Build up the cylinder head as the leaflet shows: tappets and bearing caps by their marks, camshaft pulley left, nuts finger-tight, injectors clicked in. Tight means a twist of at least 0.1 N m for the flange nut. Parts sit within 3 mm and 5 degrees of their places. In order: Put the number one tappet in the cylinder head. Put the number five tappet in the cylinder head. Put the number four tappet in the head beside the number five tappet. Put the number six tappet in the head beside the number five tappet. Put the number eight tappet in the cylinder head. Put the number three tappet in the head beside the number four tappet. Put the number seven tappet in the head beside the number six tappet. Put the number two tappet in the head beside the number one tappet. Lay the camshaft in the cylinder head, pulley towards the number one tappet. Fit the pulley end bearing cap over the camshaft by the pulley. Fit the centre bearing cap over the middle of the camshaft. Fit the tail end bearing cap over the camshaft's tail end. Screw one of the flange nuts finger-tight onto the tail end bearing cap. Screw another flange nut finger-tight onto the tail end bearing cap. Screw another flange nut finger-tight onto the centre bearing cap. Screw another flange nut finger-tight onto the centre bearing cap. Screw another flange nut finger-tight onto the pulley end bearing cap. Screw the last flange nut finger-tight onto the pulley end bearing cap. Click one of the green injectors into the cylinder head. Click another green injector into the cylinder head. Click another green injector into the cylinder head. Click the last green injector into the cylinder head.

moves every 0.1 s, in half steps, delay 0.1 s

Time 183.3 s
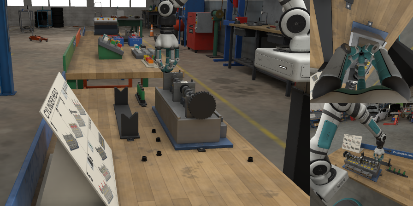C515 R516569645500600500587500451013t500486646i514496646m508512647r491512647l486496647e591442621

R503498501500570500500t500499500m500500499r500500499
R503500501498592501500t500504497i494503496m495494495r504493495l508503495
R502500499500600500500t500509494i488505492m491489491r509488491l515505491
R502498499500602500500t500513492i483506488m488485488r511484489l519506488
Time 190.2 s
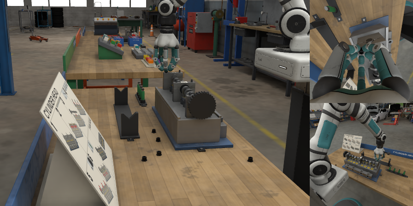C515 R516568645500600500557500418020t500482646i517494646m511514647r489515646l482494647e592442621

R503498501498418501500
R503498501501460502500
hold
R502498499
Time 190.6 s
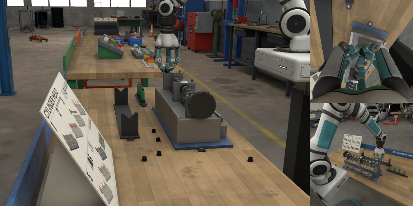C515 R516568645500600500588500453020t500482646i517494646m511514647r489515646l482494647e592442621

hold
R500498500500500500500
Rt500501500i499500500m499499500r501499500l502501499
R503502501500498500500t500504500i496501500m497496500r503496500l505502499
R503504501500496500500l505502500
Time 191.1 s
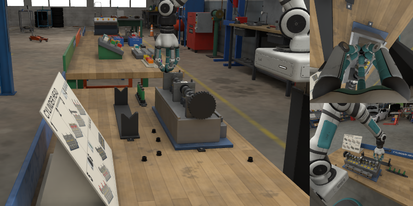C515 R516568645500600500588500453020t500482646i517494646m511514647r489515646l483494647e592442621

R503504501500500500500t500504500i496502500m497496500r503496500l504502500
R502502499500506500500t500504500i496502500m497496500r503496500l504502500
R502500499500522500500t500504500i496502500m499500499r500499499l500500499
R503500501500542500500t500502499i496501498m497496497r503496497l505501497
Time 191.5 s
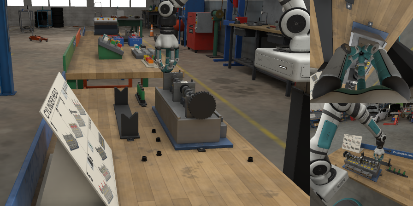C515 R516569645500600500589500454012t500486646i513496647m508511647r492512647l486496647e591442621

R503500501500570500500t500507495i489503493m492490492r507490493l512503493
R502498499500594500500t500511493i484505489m489485489r510484489l518505489
R502498499500606500500t500511492i484506488m488485488r510484488l519505488
R503498501500608500500t500511493i485506489m488487489r509484489l518505489
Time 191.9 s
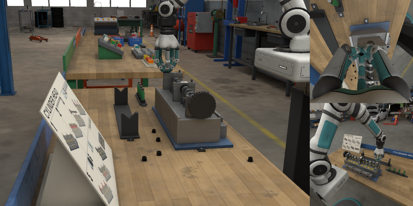C515 R516569645500600500556500417009t500488646i511496646m508509646r494511646l487496646e591442621

R501496502500608500500
R501496502500610500500r507484490
R501496502500610500500
R501496502501608502500
